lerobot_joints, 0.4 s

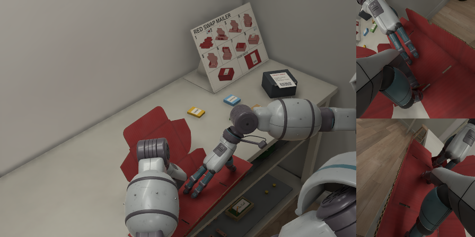R joints 64 43 -55 107 69 -61 -39, 634 -79 7, 14 -3 -99, 11 99 -1, 119, tips 22 -34 142, 35 163 134, 1 168 143. L joints 63 34 -43 103 60 -85 -48, 673 121 38, 16 25 -95, 0 97 26, 9, tips 23 -37 153, 27 -54 151, 7 -78 128. Torso joints 443. Base. Camera -90 835 1154, 56 -57 -60, -71 -70 0
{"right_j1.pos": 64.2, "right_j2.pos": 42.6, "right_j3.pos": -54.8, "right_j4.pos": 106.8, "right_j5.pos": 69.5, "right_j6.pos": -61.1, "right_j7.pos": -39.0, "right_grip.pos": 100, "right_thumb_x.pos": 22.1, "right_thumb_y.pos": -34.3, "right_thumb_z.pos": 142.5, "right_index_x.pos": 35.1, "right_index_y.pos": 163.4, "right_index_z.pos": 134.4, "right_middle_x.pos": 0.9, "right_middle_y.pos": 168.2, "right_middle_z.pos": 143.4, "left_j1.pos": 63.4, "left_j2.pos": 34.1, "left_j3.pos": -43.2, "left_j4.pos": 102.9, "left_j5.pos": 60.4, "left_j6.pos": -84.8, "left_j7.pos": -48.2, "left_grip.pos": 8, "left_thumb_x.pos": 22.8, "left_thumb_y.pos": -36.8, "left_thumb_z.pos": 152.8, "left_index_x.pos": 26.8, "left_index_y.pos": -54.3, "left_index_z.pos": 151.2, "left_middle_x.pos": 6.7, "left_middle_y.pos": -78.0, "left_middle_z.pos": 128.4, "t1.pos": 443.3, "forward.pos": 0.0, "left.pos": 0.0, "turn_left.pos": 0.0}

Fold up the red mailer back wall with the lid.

{"right_j1.pos": 64.4, "right_j2.pos": 43.0, "right_j3.pos": -54.1, "right_j4.pos": 107.4, "right_j5.pos": 70.3, "right_j6.pos": -61.4, "right_j7.pos": -38.6, "right_grip.pos": 100, "right_thumb_x.pos": 25.4, "right_thumb_y.pos": -27.7, "right_thumb_z.pos": 146.1, "right_index_x.pos": 34.6, "right_index_y.pos": 164.3, "right_index_z.pos": 132.6, "right_middle_x.pos": 2.1, "right_middle_y.pos": 160.4, "right_middle_z.pos": 148.1, "left_j1.pos": 64.1, "left_j2.pos": 33.7, "left_j3.pos": -42.8, "left_j4.pos": 101.6, "left_j5.pos": 62.4, "left_j6.pos": -85.9, "left_j7.pos": -48.5, "left_grip.pos": 0, "left_thumb_x.pos": 23.6, "left_thumb_y.pos": -63.6, "left_thumb_z.pos": 144.0, "left_index_x.pos": 30.3, "left_index_y.pos": -37.6, "left_index_z.pos": 142.5, "left_middle_x.pos": 6.7, "left_middle_y.pos": -88.0, "left_middle_z.pos": 134.4, "t1.pos": 442.5, "forward.pos": 0.0, "left.pos": 0.0, "turn_left.pos": 0.0}
